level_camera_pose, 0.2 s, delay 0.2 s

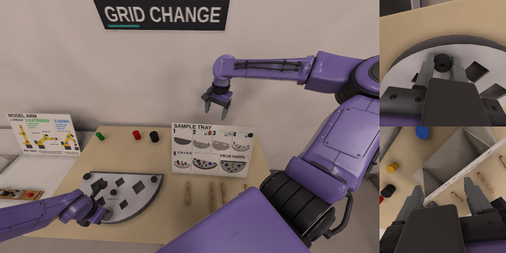R 120 408 442, 0 100 0, 81 0 -58, 74. L -369 673 80, 0 100 0, -92 0 40, 31. Base. Camera 733, 0 75 66, 100 0 0
R530602361500600500581500442074 L408668270500600500408500540031 B500500500

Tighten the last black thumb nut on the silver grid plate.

R530602360 L408668270500600500487500599000
